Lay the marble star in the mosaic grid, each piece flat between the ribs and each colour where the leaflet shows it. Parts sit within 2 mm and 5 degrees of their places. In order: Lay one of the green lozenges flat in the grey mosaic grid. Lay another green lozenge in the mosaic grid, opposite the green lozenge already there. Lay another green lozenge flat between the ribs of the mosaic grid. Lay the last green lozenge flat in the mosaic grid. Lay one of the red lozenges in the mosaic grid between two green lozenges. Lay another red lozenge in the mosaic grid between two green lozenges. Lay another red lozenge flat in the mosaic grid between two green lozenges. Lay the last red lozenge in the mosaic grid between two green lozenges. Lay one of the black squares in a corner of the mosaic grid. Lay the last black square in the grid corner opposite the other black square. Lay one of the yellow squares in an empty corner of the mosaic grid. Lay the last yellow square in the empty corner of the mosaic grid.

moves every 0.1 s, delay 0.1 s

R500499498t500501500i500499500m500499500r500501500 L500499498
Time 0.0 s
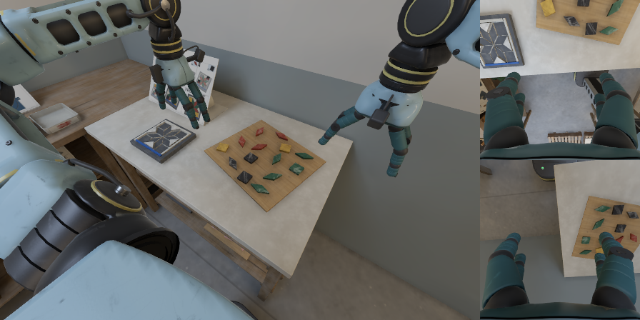C547 R559566319500600500424500564112t519434631i519566631m481566631r481434631e582524247 L463570359500600500577500436112t519566631i519434631m481434631r481566631e405527309 E540547

R500500498t500512500i500488500m500488500r500512500
R500501498
Rt500511500i500489500m500489500r500511500
Rt500511499i500490499m500490499r500510499
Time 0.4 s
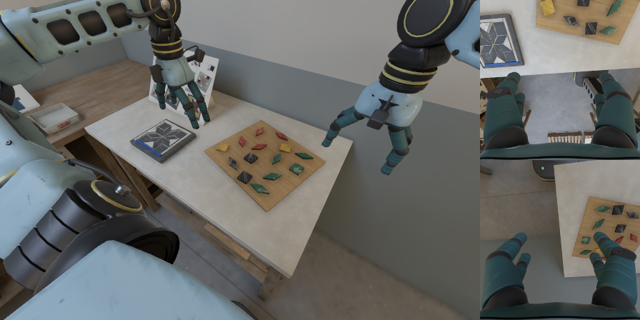C547 R559567319500600500424500564094t519445631i519556632m481556632r481444632e582524247 L463570359500600500577500436112t519566631i519434631m481434631r481566631e405527310 E540547

Rt500511500i500489500m500489500r500511500
R500500498t500511500i500489500m500489500r500511500
Rt500512500i500489500m500489500r500511500
Rt500512500i500489500m500489500r500511500
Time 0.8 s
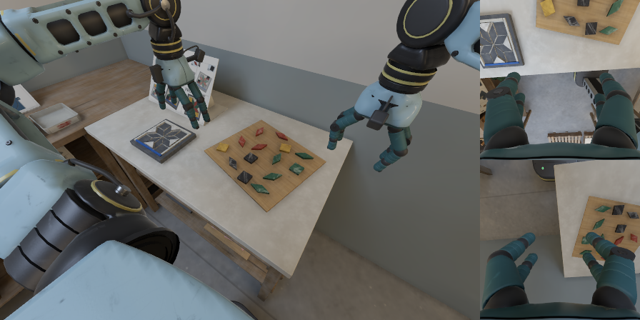C547 R559567319500600500424500564070t519458631i519544631m481544631r481456631e582524247 L463570359500600500577500436112t519566631i519434631m481434631r481566631e405527310 E540547

Rt500512500i500489500m500489500r500511500
Rt500512500i500488500m500488500r500512500
R501499497t500505500i500488500m500488500r500512500
Rt500505500i500495500m500495500r500505500
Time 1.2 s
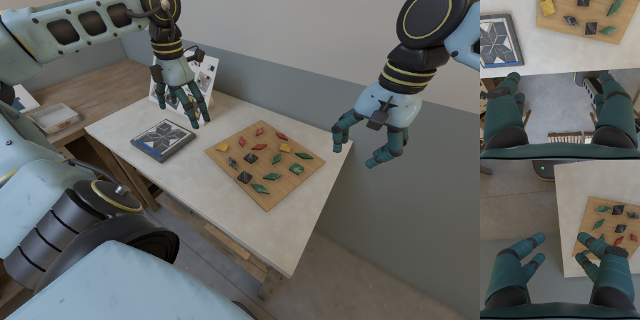C547 R559567319500600500424500564040t519473631i519530632m481530632r481470632e582524247 L463570359500600500577500436112t519566631i519434631m481434631r481566631e405527310 E540547

R500499497t500501500
R500499497t500507499i500493498m500493498r500507498
Rt500501499i500497499m500497499r500503499
Rt500505499i500491498m500491498r500509498
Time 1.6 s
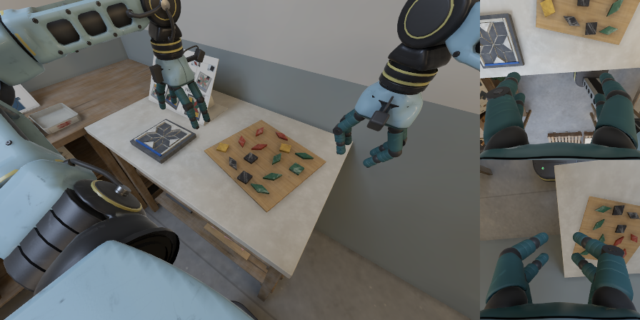C547 R559567319500600500423500564032t519477631i519525631m481525631r481475631e583524247 L463570359500600500577500436112t519566631i519434631m481434631r481566631e405527310 E540547

Rt500498500i500501500m500501500r500499500 B500501501
Ri500501501m500501501r500499501 B501507507
Ri500503501m500503501r500497501 B503517519
B505528532
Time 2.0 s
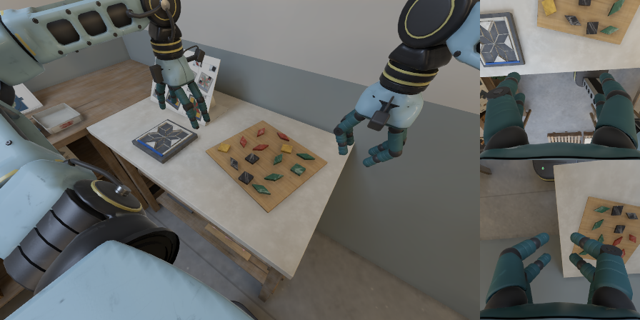C547 R558567319500600500424500564031t519476631i519524631m481524631r481476631e581524249 L462569359500600500577501436112t519566631i519434631m481434631r481566631e404527311 E540547

B506538544
B506547553
B507554559
B507557562
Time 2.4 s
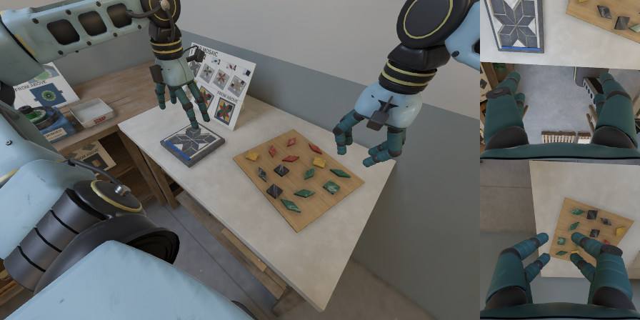C547 R558567319500600500423500564032t519476631i519524631m481524631r481476631e584524243 L463570359500600500577500436112t519566631i519434631m481434631r481566631e408527309 E540547

B507557563
B506554561
B506550556
B506543548
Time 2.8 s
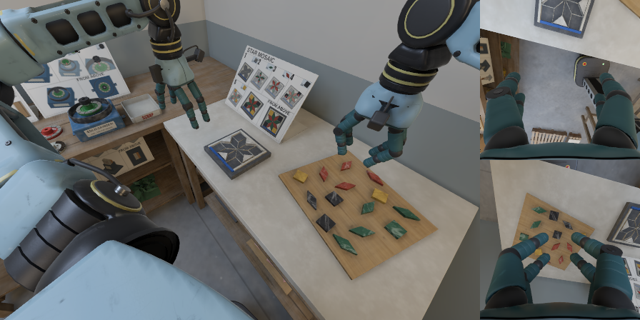C548 R559567318500600500424501564032t519476631i519524631m481524631r481476631e583524246 L463570358500600500577500436112t519566631i519434631m481434631r481566631e406527308 E540547

B505533538
B504522526
B502511513
B504507509
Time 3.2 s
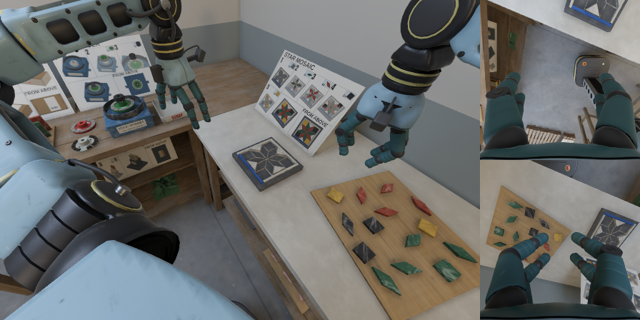C548 R560567318500600499424501564032t519476631i519524631m481524631r481476631e585524244 L464570358500600500577499436112t519566631i519434631m481434631r481566631e408527308 E540547

B509513519
B517526535
B523538551
B528547562
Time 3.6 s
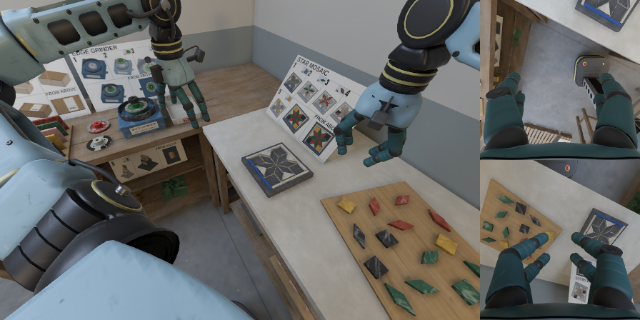C547 R558567320499600500424499564032t519476631i519524631m481524631r481476631e581524250 L462569360499600500577501436112t519566631i519434631m481434631r481566631e404528313 E540547

B531552570
B532554573
B531552571
B529548564
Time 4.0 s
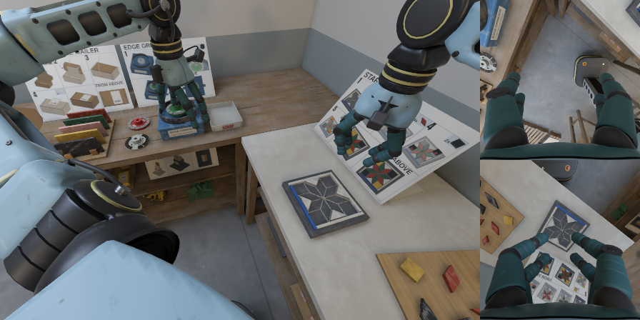C548 R559567319500600499423500564032t519476631i519524631m481524631r481476631e583524246 L463570358500600500577500436112t519566631i519434631m481434631r481566631e405527308 E540547

B524540554
B518530541
B511518525
hold
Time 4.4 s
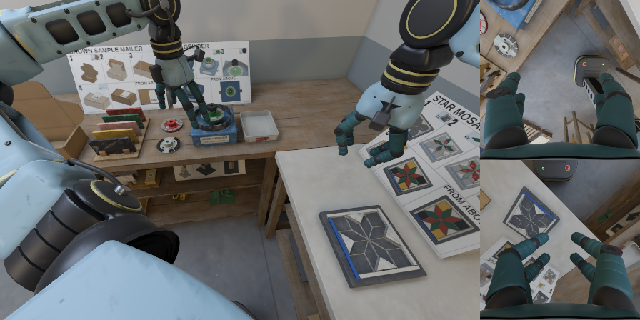C548 R559567318500600499424501564032t519476631i519524631m481524631r481476631e584524244 L463570358500600499577499436112t519566631i519434631m481434631r481566631e406527307 E540547

hold
hold
hold
hold
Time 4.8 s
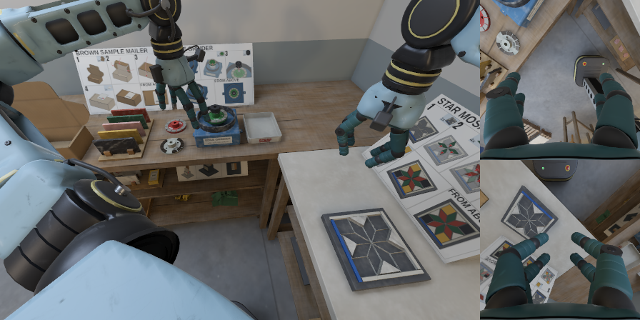C547 R559567319500600500424500564032t519476631i519524631m481524631r481476631e582524248 L463569359500600500577500436112t519566631i519434631m481434631r481566631e405527311 E540547

hold
hold
hold
hold
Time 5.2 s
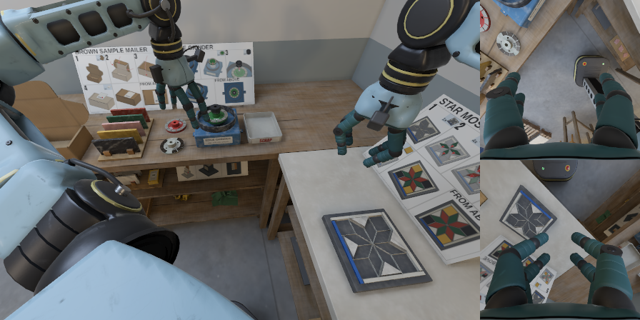C548 R559567319500600500423500564032t519476631i519524631m481524631r481476631e583524246 L463570358500600500577500436112t519566631i519434631m481434631r481566631e406527309 E540547

hold
hold
hold
hold
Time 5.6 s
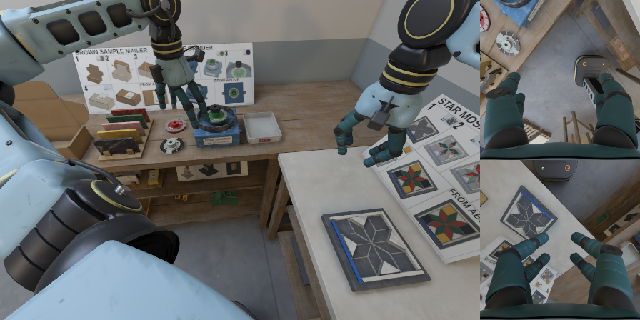C547 R559567319500600500423500564032t519476631i519524631m481524631r481476631e583524247 L463570359500600500577500436112t519566631i519434631m481434631r481566631e405527310 E540547

E489500
E467499
E435497
E403496
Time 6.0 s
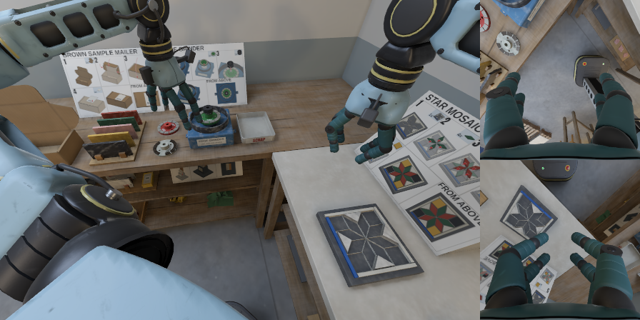C547 R553567323500600500419500559032t519476631i519524631m481524631r481476631e581524252 L454570356500600500581500441112t519566631i519434631m481434631r481566631e400527303 E536547

E374495
E353495
E342494
E341494
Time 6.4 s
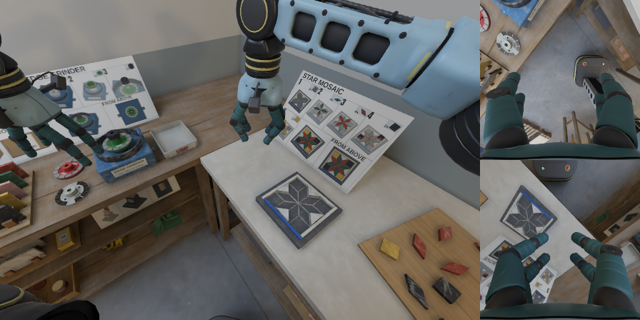C546 R500567337500600500401500512032t519476631i519524631m481524631r481476631e560524290 L398570317500600500599500489112t519566631i519434631m481434631r481566631e377528245 E506546

E350494
E368495
E395496
E430497
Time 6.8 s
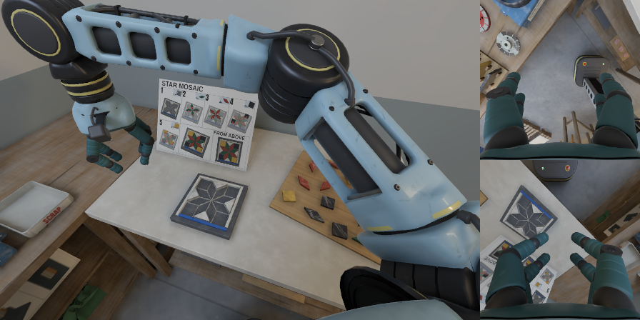C545 R438568318500600500412500452032t519476631i519524631m481524631r481476631e514525314 L366571243500600500588500548112t519566631i519434631m481434631r481566631e391528171 E471545

hold
hold
hold
hold
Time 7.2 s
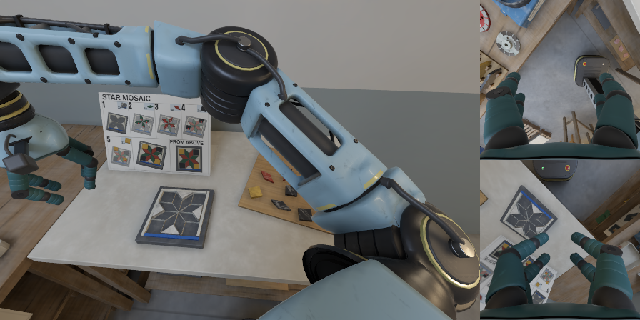C544 R423568305500600500423500437032t519476631i519524631m481524631r481476631e498525315 L366571218500600500577500563112t519566631i519434631m481434631r481566631e404528153 E460544

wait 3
R502500501
R504500505500501500500
R507502512499504501500
R511505521498507502500
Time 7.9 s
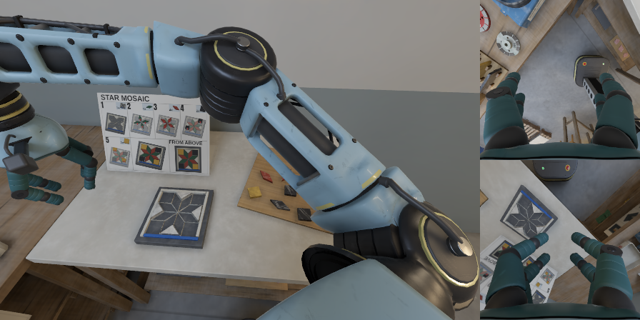C544 R423568306500600500422500437032t519476631i519524631m481524631r481476631e498525316 L366571218500600500577500563112t519566631i519434631m481434631r481566631e404528153 E460544

R516509531498510502500
R521513541497513502500
R528517549497515502500
R535522556496518503500
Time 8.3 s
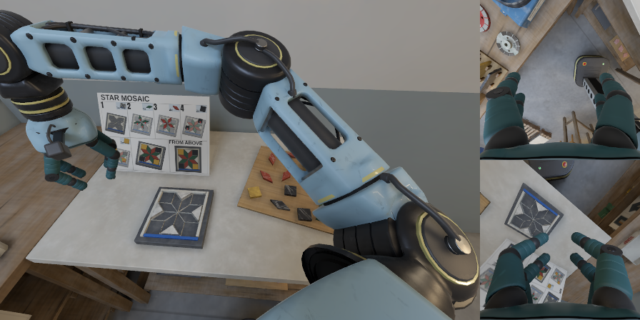C544 R428572317497600497415496447032t519476631i519524631m481524631r481476631e504527322 L366571218500600500577500563112t519566631i519434631m481434631r481566631e404528153 E460544

R545528560496521503500
R554534562495524502500
R563540561495526501500
R572544557495528501500
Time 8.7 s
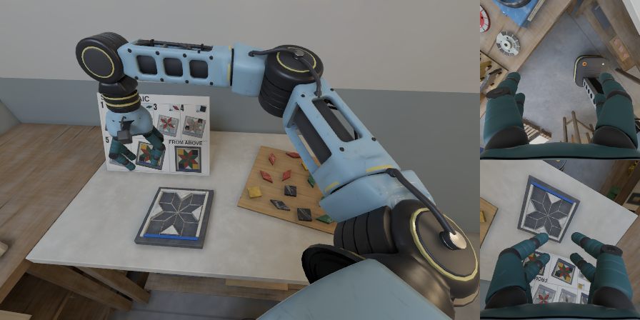C544 R443582338493599493405491471032t519476631i519524631m481524631r481476631e521534333 L366571218500600500577500563112t519566631i519434631m481434631r481566631e404528152 E460544

R581549551495530501500
R589552543494531500500
R596553533494531499500
R600551523494530499500
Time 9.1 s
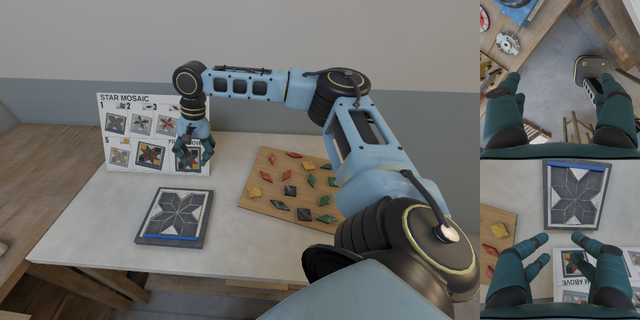C544 R471599355488599490401489507032t519476631i519524631m481524631r481476631e547544338 L366571218500600500577500563112t519566631i519434631m481434631r481566631e404529152 E460544

R603547513496528498500
R604541504497524498500
R603534496498521498500
R600528489499520497500
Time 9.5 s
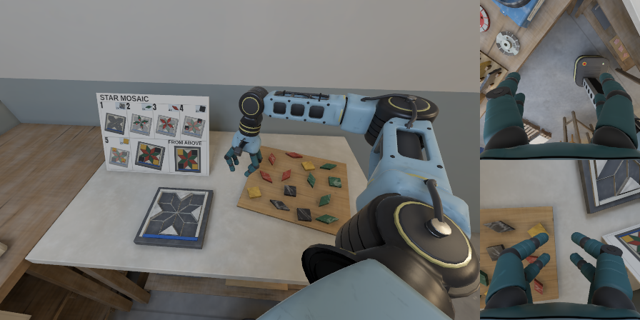C544 R506615359485598490408490539032t519476631i519524631m481524631r481476631e577552330 L366571218500600500577500563112t519566631i519434631m481434631r481566631e403529152 E460544

R595522482500519495500e558501440 Le499500501
R589516477501518494500
R582510473502516493500
R574506471502514493500
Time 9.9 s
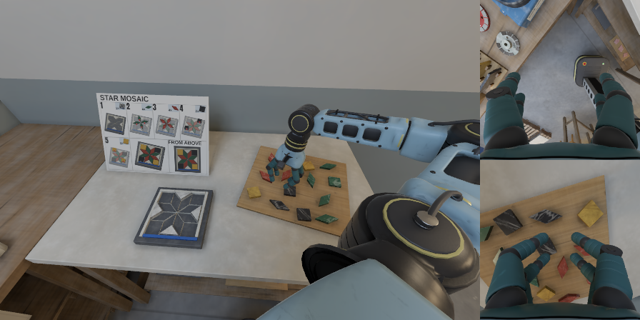C544 R538623353487599493419494559032t519476631i519524631m481524631r481476631e598554309 L366571218500600500577500563112t519566631i519434631m481434631r481566631e403529153 E460544

R565502471502513493500
R556499472502511493500e516483448
R547497474502510494500e509482456
R538496477501508494500
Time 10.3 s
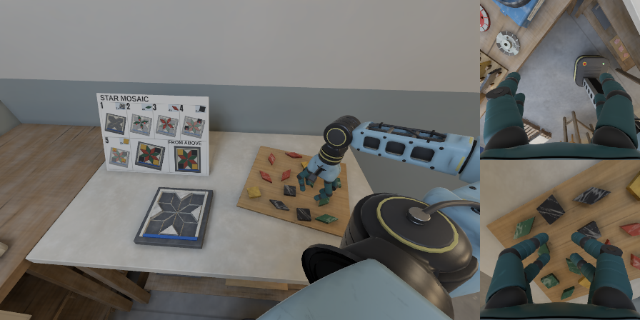C544 R562624342495600499430497571032t519476631i519524631m481524631r481476631e609548284 L366571218500600500577500563112t519566631i519434631m481434631r481566631e403529153 E460544

R529496481501506495500
R520497486501504496500
R512498492
R506499496
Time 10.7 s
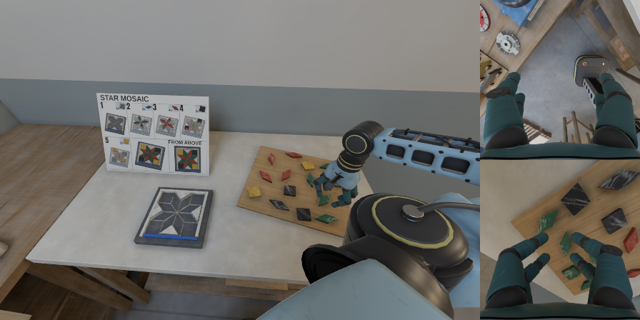C544 R570622337500600500434499575032t519476631i519524631m481524631r481476631e609544275 L366571218500600500577500563112t519566631i519434631m481434631r481566631e403529153 E460544

hold
hold
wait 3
R499500500
hold
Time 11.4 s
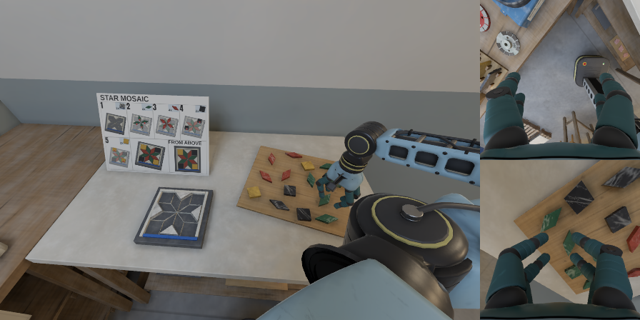C544 R571622337500600500434500575032t519476631i519524631m481524631r481476631e609544275 L366571218500600500577500563112t519566631i519434631m481434631r481566631e403529153 E460544

hold
hold
R501498503
R502498508
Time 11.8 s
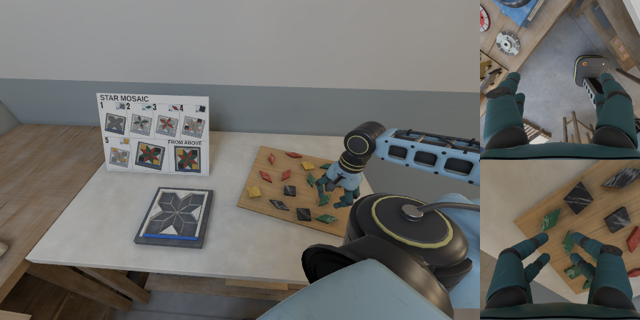C544 R570622337500600500434500575032t519476631i519524631m481524631r481476631e609544275 L366571218500600500577500563112t519566631i519434631m481434631r481566631e403529153 E460544

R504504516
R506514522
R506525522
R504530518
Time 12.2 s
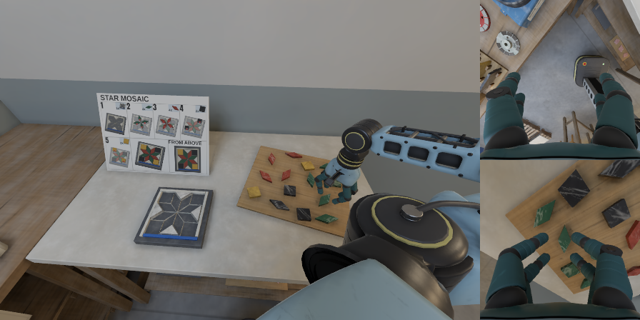C544 R572625343500600500434500575032t519476631i519524631m481524631r481476631e609545279 L366571218500600500577500563112t519566631i519434631m481434631r481566631e403529153 E460544

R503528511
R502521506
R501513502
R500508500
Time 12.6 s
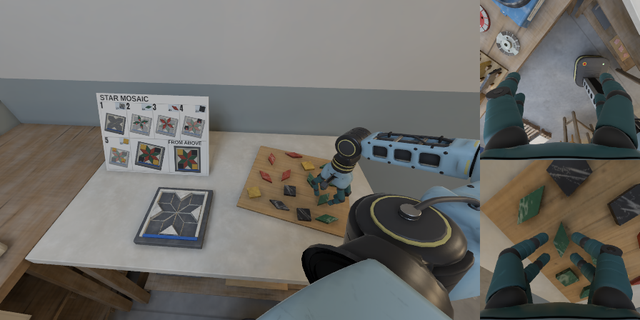C544 R573634347500600500434500575032t519476631i519524631m481524631r481476631e608547287 L366571218500600500577500563112t519566631i519434631m481434631r481566631e403529153 E460544

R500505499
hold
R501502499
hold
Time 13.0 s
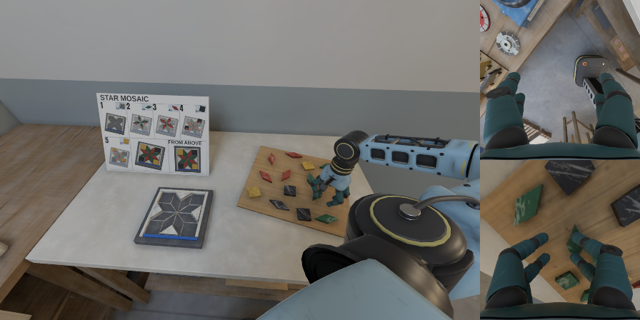C544 R573636347500600500434500575032t519476631i519524631m481524631r481476631e608547288 L366571218500600500577500563112t519566631i519434631m481434631r481566631e403529153 E460544

hold
hold
R500497500t500503500i500496500m500496500r500504500
R499495501t500506498i500490497m500490497r500510497
R497493505500499500500t500503500i500497500m500497500r500503500
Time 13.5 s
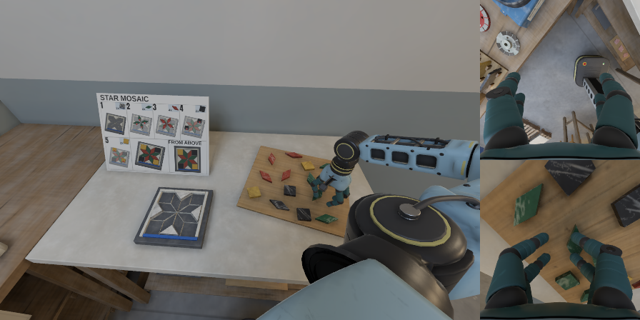C544 R573635347500600500434500575026t519478630i519521631m481521631r481479631e608547288 L366571218500600500577500563112t519566631i519434631m481434631r481566631e403529153 E460544

R494494509500498500500t500507498i500488496m500488496r500512496
R492496512500496500500t500498501i500502501m500502501r500498501
R492499514500495500500t500499501
R493501511500495500500i500506502m500506502r500494502
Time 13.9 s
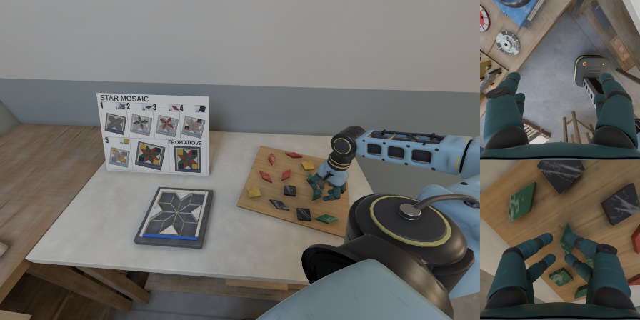C544 R570634351500600500431500573021t519480630i519517630m481517630r481483630e607548291 L366571218500600500577500563112t519566631i519434631m481434631r481566631e403529153 E460544

R495502508t500499501
R498503504
R499504501
R500504500
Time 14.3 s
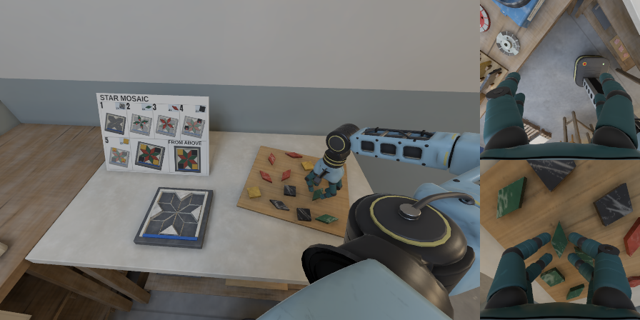C544 R569635353500600500430500571025t519479631i519520631m481520631r481480631e606548294 L366571218500600500577500563112t519566631i519434631m481434631r481566631e403529153 E460544

R501503499
hold
hold
R500500499
hold
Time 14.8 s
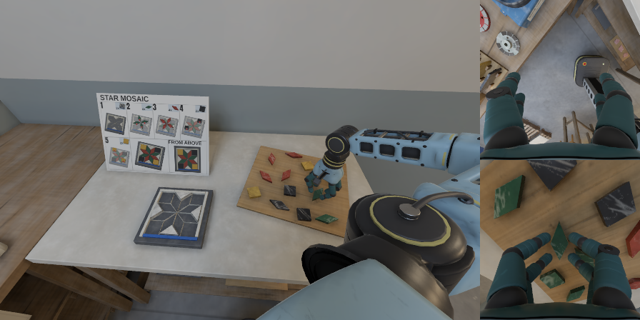C544 R569636353500600500430500571025t519479631i519520631m481520631r481480631e606548294 L366571218500600500577500563112t519566631i519434631m481434631r481566631e403529153 E460544

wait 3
R500498500
R501497499
R501496499
R501496499
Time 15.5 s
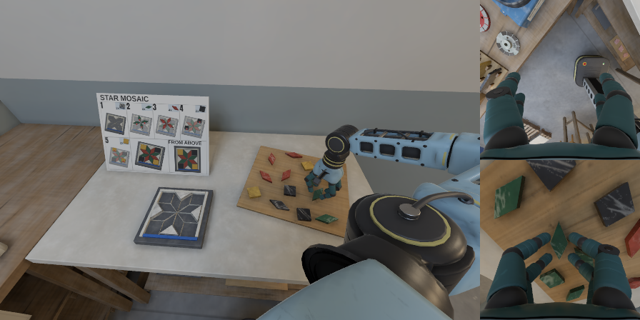C544 R569635353500600500430500571025t519479631i519520631m481520631r481480631e606548294 L366571218500600500577500563112t519566631i519434631m481434631r481566631e403529153 E460544

hold
R500498500
hold
R501502499e500504500
R501503499
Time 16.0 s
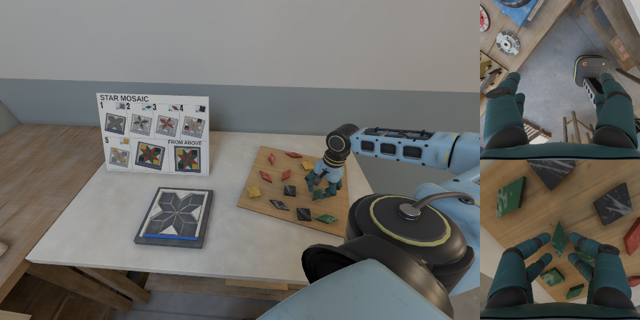C544 R569635353500600500430500571025t519479631i519520631m481520631r481480631e606548294 L366571218500600500577500563112t519566631i519434631m481434631r481566631e403529153 E460544

R501504499
hold
hold
hold
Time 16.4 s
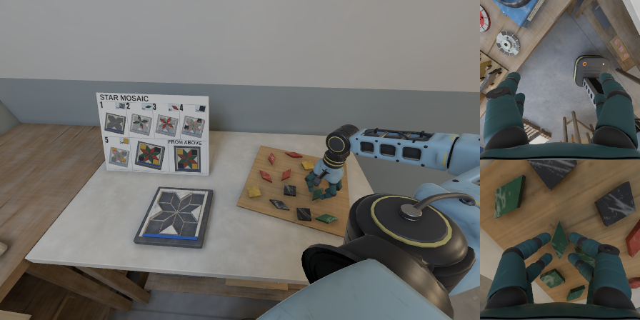C544 R569635353500600500430500571025t519479631i519520631m481520631r481480631e606549294 L366570218500600500577500563112t519566631i519434631m481434631r481566631e403528153 E460544

R500504499500499500500
R499507499
R499508499
R500506499
